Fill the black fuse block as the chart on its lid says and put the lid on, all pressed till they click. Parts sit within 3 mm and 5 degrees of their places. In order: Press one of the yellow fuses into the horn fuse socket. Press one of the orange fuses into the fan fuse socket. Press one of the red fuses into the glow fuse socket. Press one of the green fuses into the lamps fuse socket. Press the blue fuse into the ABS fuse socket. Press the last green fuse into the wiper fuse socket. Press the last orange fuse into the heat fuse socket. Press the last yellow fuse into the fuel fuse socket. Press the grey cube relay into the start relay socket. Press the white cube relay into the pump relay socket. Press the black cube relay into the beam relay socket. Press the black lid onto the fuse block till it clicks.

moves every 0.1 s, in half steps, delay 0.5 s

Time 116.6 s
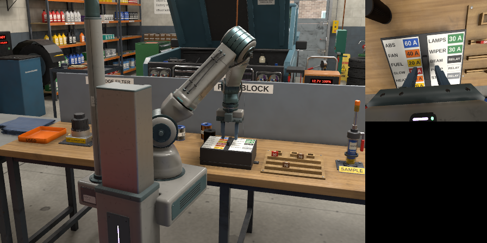C516 R551630651501600502595500469045e546524576

R500482500e511510491
hold
R500500500
hold
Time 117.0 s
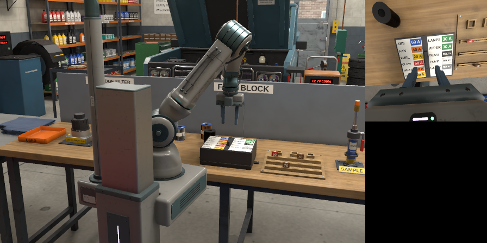C516 R551612651501600502595500469045e543520569

R500500500
hold
hold
hold
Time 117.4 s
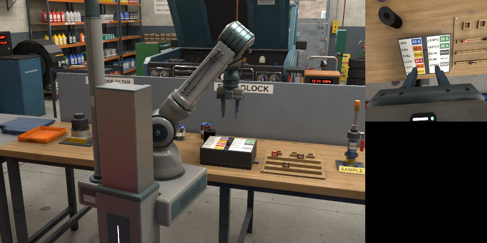C516 R551607651501600502595500470045e544521566

hold
hold
hold
hold
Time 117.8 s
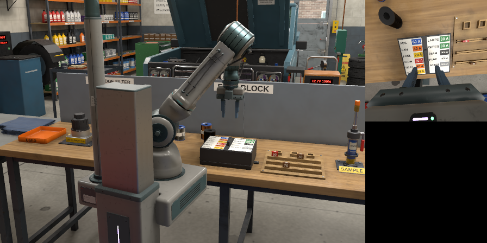C516 R551607651501600502595500470045e544521567

hold
hold
hold
hold
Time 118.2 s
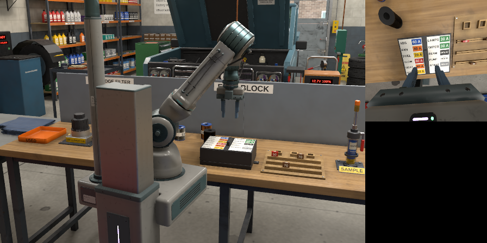C516 R551607651501600502595500470045e544521567

done
